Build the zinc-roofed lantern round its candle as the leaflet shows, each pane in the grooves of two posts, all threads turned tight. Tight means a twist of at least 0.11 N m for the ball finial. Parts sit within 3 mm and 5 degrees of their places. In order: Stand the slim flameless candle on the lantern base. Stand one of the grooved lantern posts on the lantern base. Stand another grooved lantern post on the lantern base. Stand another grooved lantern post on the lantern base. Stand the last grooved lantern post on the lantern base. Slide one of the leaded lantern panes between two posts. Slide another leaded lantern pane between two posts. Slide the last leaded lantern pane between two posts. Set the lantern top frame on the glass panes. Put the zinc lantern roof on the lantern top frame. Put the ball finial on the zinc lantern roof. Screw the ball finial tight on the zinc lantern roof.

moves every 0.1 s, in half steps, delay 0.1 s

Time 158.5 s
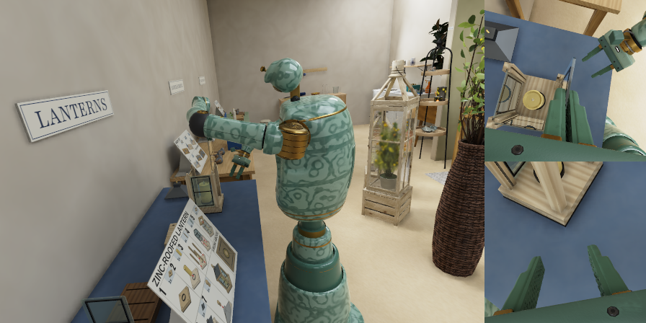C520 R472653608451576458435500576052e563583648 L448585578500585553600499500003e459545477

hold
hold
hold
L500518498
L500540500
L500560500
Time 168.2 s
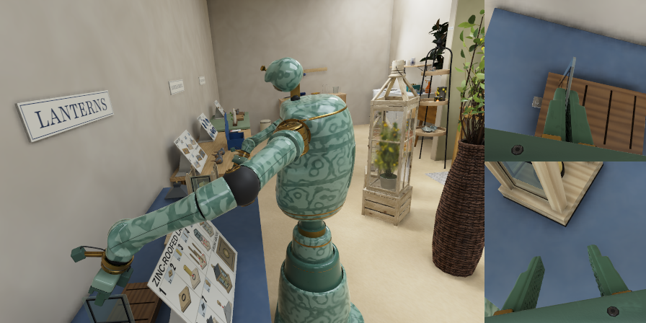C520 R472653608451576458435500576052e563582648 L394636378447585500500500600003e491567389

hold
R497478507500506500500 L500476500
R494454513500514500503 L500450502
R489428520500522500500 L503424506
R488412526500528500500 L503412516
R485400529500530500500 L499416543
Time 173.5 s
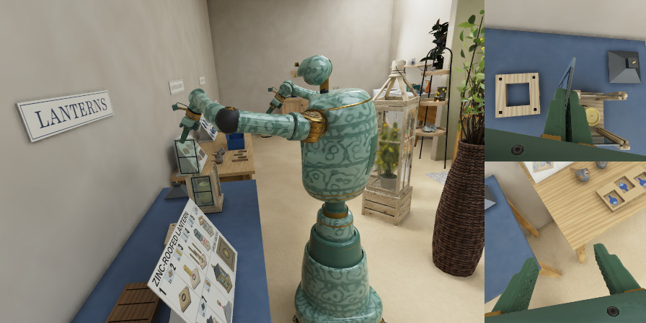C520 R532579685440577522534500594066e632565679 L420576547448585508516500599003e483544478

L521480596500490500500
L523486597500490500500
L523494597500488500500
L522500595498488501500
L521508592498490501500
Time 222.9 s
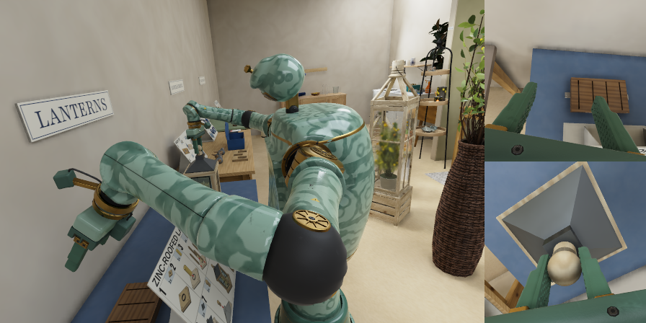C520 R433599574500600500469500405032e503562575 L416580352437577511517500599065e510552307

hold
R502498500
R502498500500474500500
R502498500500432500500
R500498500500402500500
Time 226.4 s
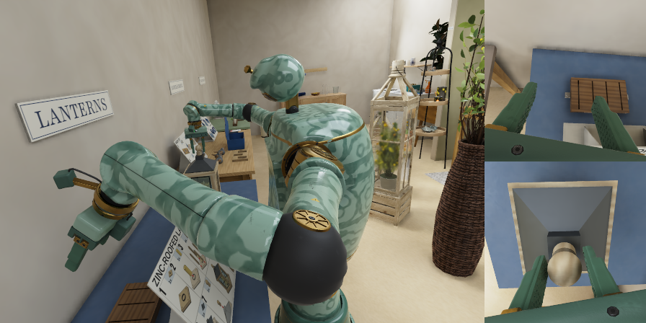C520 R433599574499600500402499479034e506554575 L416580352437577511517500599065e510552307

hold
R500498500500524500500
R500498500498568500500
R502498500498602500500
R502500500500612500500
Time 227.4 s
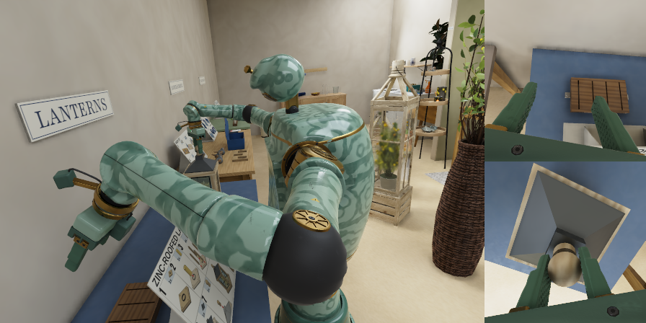C520 R433599574500600501449499586032e505556575 L416580353437577511517500599065e510552307

R502500500498614500500
R500500500498612502500
R500500500498614502500e502500502
R502500498498614502500
R502500498498614502500
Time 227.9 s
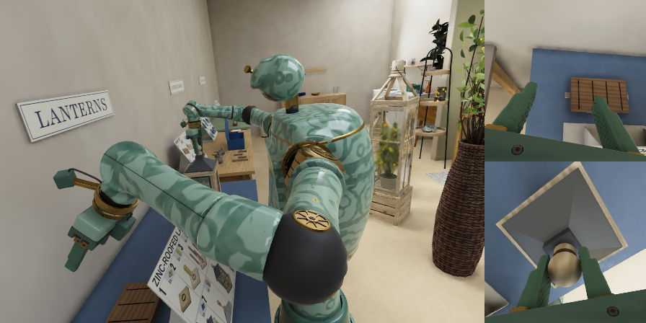C520 R433599574500600501548499588032e504557575 L416580352437577511517500599065e510552307

R500500500498614502500
R500500500496614502500
R500500500498612502500
R500500500498612502500
R500502500500614502500
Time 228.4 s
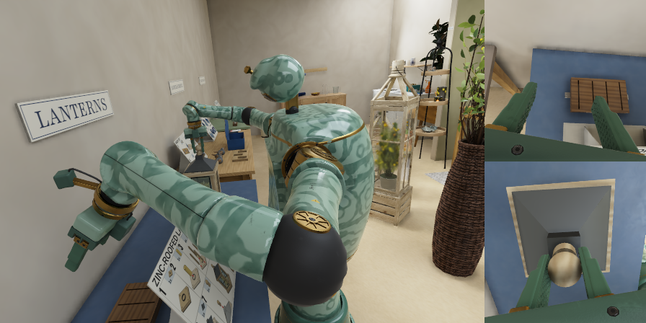C520 R434599574501600500600499504032e504558575 L416580352437577511517500599065e509552307

R500502500500614502500
R500502502500614502500
R500502502500614502500
R500502502500614502500
R502500502502614502500
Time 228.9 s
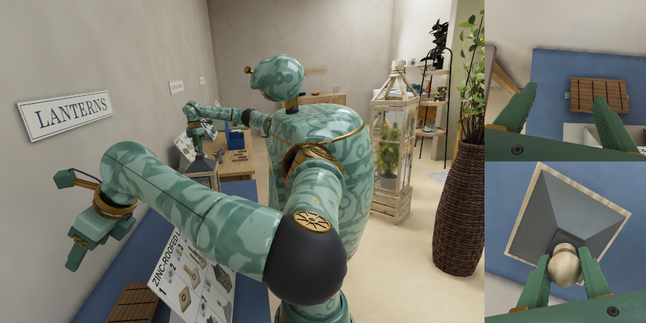C520 R433599574501600499555498416032e503561575 L416580352437577511517500599065e509552307

R502500500502614502500
R502500500502614502500
R502500500500588500500
R502500500500544500500
hold
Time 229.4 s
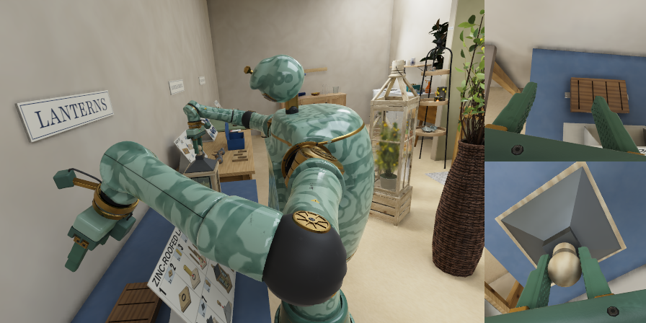C520 R433599574500600499462499407032e503563575 L416580352437577511517500599065e509552307

R502500500502502500500
hold
hold
R502500502502500498510
hold
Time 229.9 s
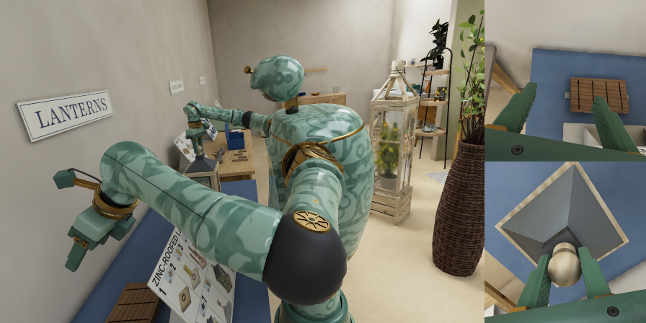C520 R433599574499600499457499410032e503563575 L416580352437577511517500599065e509552307

R500500500
hold
R500498498500474500500
R502498500500432502500
R502498500502400502500
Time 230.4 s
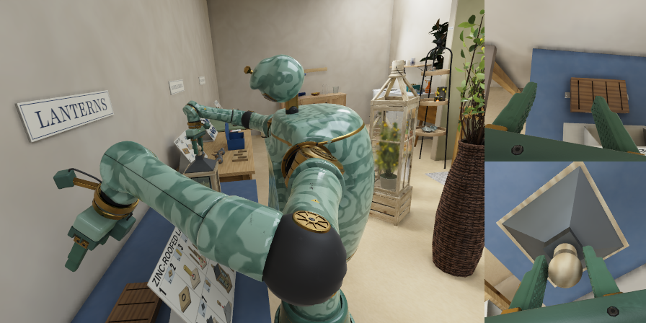C520 R433599574500600500469500405042e503563575 L416580352437577511517500599065e509552307

R500500502502388500500
R500500500502386500500
R500498500502386500500
R502498500502386500500
R500498500502386500500e504484502
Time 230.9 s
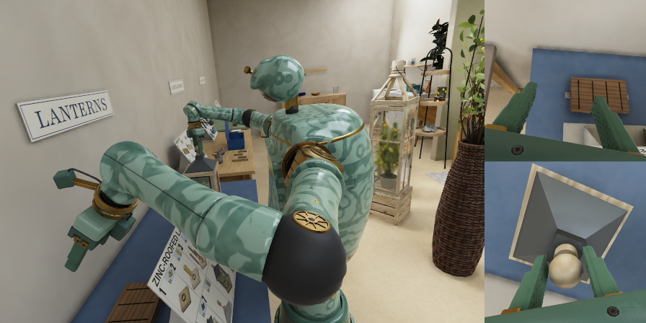C520 R433599574499600500564500423042e504561575 L416580352437577511517500599065e509552307

R500500500502386500500
R500498500502386502500
R502498500502388502500
R502500500502388500500
R500500500502386500500
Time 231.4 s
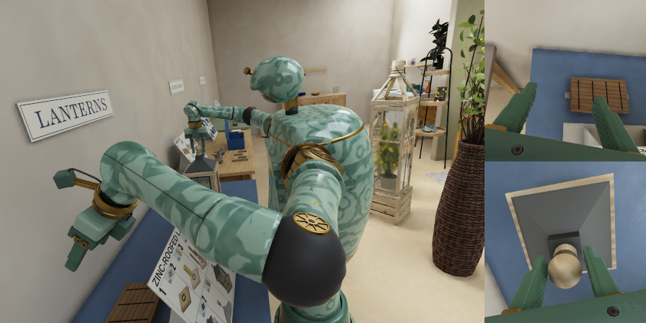C520 R433599574499600499599501515042e505559575 L416580352437577511517500599065e509553307

R500500500502386500500
R502498500502386500500
R502498500502386500500
R500498500502386502500
R500498500502388502500
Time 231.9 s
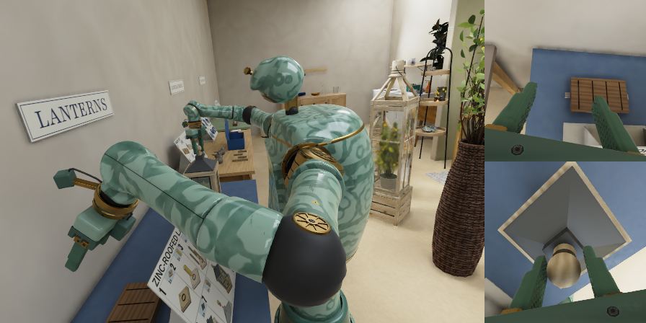C520 R433599574499600499537501593042e505557575 L416580352437577511517500599065e509553307

R502500500502388500500
R502500500502386500500
R500500500502386500500
R500498500502386500500
R500498500502386500500
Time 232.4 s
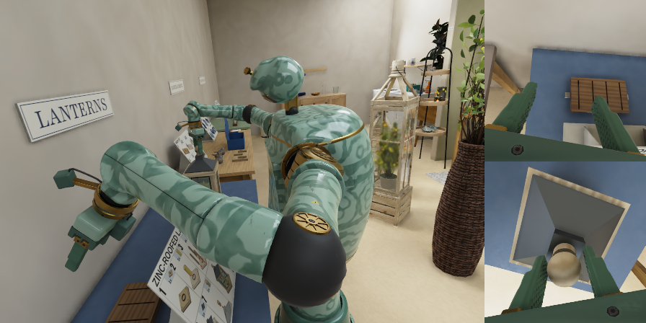C520 R433599574499600499440500580042e505556575 L416580352437577511517500599065e509553307

R502498500502386500500
R502500500502386500500
R502500500502388500500
R500500500500412500500
R500498500500454500500
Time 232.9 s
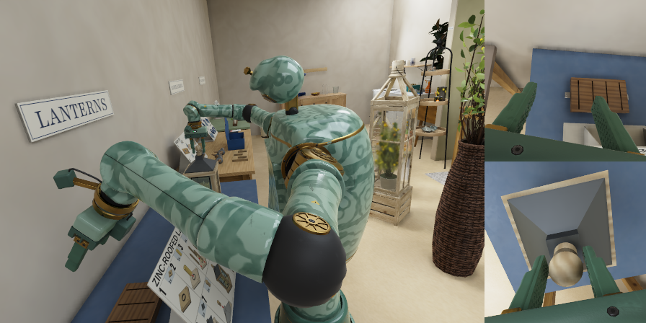C520 R433599574500600499400500491042e505555575 L416580352437577511517500599065e509553307

hold
hold
R502500500500502500460
R500500500500502500460
R500498500500500500460
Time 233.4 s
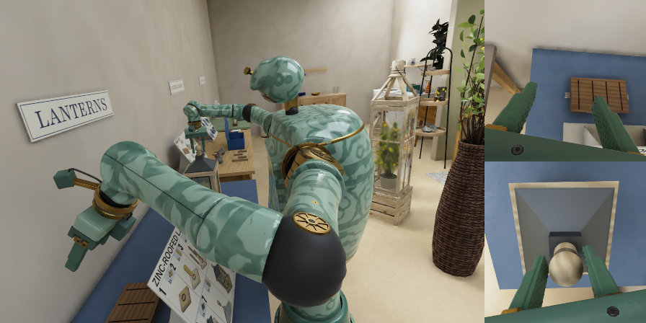C520 R434599574500600499402500480042e505555575 L416580352437577511517500599065e509553307

hold
R502500500500500500463
R502500500
R502500500500524500500
R500500500500568500500e502498500
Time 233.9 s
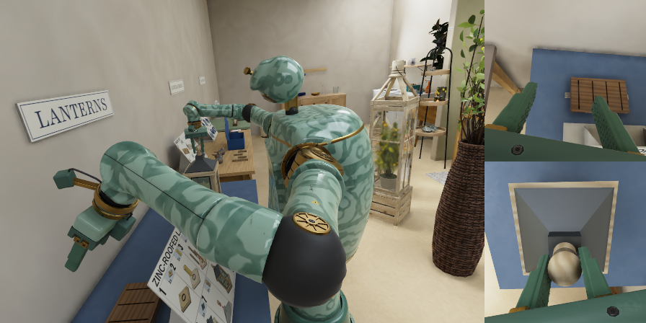C520 R433599574500600499402500481032e505555575 L416580352437577511517500599065e509553307

R500500500498602500500
R502500500498612500500
R502500500498614500500
R500500500498614500500
R500500500498614500500
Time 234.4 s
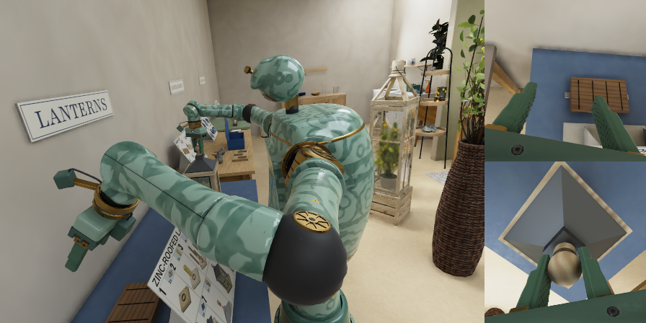C520 R433599574500600499425500567032e505555575 L416580352437577511517500599065e509552307

R502500500498614500500
R502500500498614500500
R500500500496614500500
R500500500496614500500
R500502500496612500500
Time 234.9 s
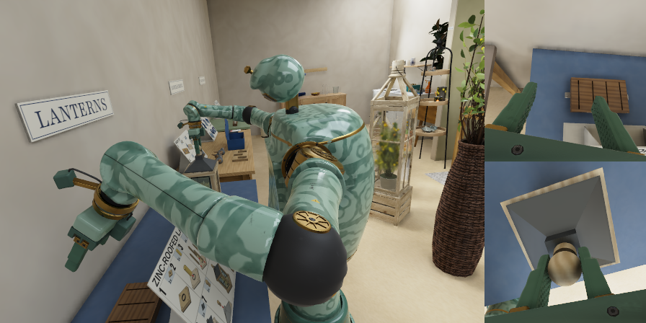C520 R433599574499600499519501598032e505557575 L416580352437577511517500599065e510552307

R500502500498612500500
R500502500498614500500e502498502
R500500500498614502500
R500500500496614502500
R502502502496614502500
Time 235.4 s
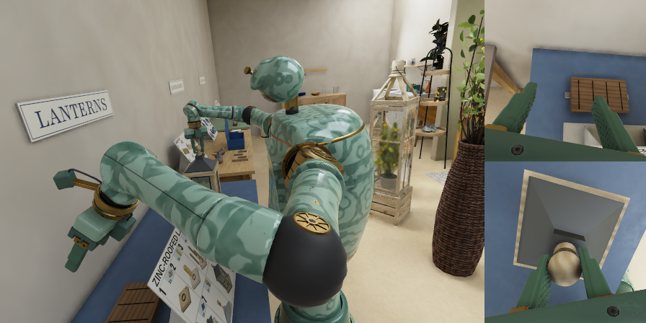C520 R433599574499600500594500535032e505558575 L416580352437577511517500599065e509553307

R502502502498614502500
R502502502498614500500
R500502502498614500500
R500502500498614500500
R502502500498612500500
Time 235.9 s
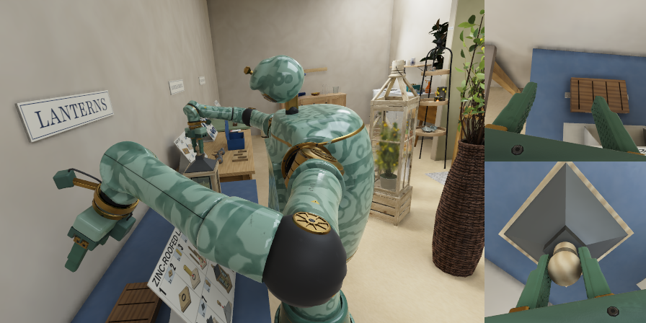C520 R433599574499600500578500437032e504560575 L416580352437577511517500599065e509553307

R502502500498612500500
R502502500498614500500
R502502500498614500500
R502502500496614500500
R502502500496588500500
